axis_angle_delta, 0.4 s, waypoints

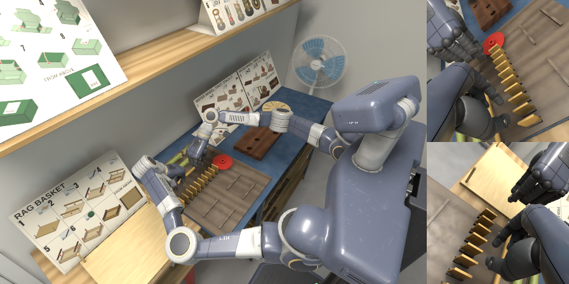R 596 3 164, 0 1 -100, 0 100 1, 5, tips 15 32 125, 16 61 125, 6 44 74, -10 40 66, -22 39 59. L 596 143 163, 0 0 -100, 0 100 0, 6, tips 15 -32 124, 15 -61 126, 6 -43 74, -10 -40 66, -22 -39 59. Base. Camera 77 548 990, 46 -58 -67, -79 -61 -2

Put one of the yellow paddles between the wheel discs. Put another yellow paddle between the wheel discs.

right position: 0.0 0.2 -9.9; rotation: -0.98 -0.19 0.01 0.5; gripper: 0.6; thumb: 0.0 -0.1 0.0; index: -0.1 0.1 0.1; middle: 0.0 0.0 0.0; ring: 0.0 0.0 0.0; little: 0.0 0.0 0.0
left position: 0.2 0.2 -9.8; rotation: 0.07 -0.61 -0.79 0.6; gripper: 0.6; thumb: 0.0 0.0 0.0; index: 0.0 0.0 0.0; middle: 0.0 0.0 -0.1; ring: 0.0 0.0 0.0; little: 0.0 0.0 0.0
base: 0.0 0.0 0.0
